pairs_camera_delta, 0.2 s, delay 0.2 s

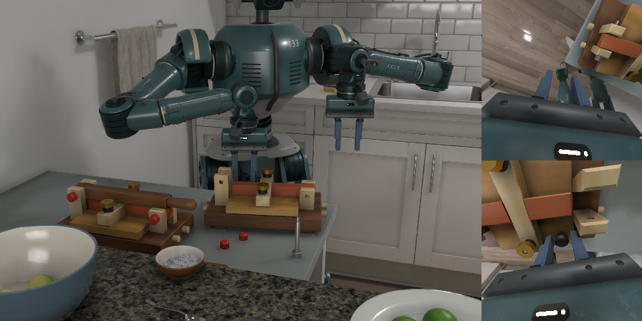R 9 39 1349, 1 95 31, -100 0 2, 33. L 263 -38 1311, 1 95 31, -99 -2 10, 35. Base. Camera 543, -1 -95 -31

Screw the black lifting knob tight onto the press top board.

R: position x=+0 y=+1 z=+0 rotation rx=-0.1 ry=-50.4 rz=-16.6 | L: position x=+0 y=+0 z=+0 | base forward=+0 left=+0 turn_left=+0.0
